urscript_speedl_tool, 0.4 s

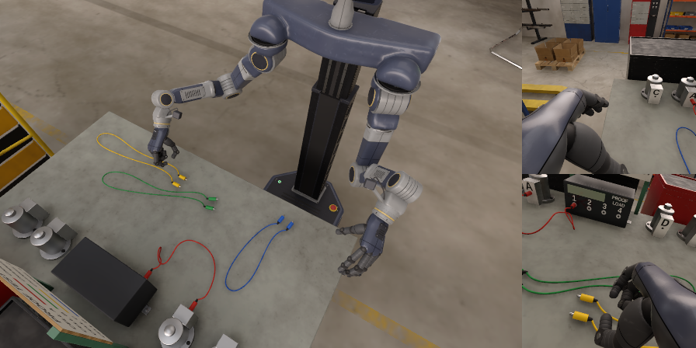R -340 937 702, 34 91 -25, -60 0 -80, 13, tips 17 27 106, 17 67 108, 6 43 74, -10 40 66, -22 39 59. L 230 801 300, -63 77 -5, 9 14 99, 96, tips 15 12 123, 21 -106 124, 4 -106 125, -13 -107 122, -28 -104 102. Base. Camera 1838, 1 82 57, 100 -1 0

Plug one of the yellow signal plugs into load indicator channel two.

speedl(in_tool([0.005, -0.003, 0.066, 0.08, 0.00, -0.17]), a=5) # right
rq_move(221) # right
set_thumb([0.000, 0.000, 0.000]) # right
set_index([0.000, 0.000, 0.000]) # right
set_middle([0.000, 0.000, 0.000]) # right
set_ring([0.000, 0.000, 0.000]) # right
set_little([0.000, 0.000, 0.000]) # right
speedl(in_tool([0.000, 0.000, 0.000, 0.00, 0.00, 0.00]), a=5) # left
rq_move(0) # left
set_thumb([0.000, 0.000, 0.000]) # left
set_index([0.000, 0.000, 0.000]) # left
set_middle([0.000, 0.000, 0.000]) # left
set_ring([0.000, 0.000, 0.000]) # left
set_little([0.000, 0.000, 0.000]) # left
set_base([0.000, 0.000, 0.000])
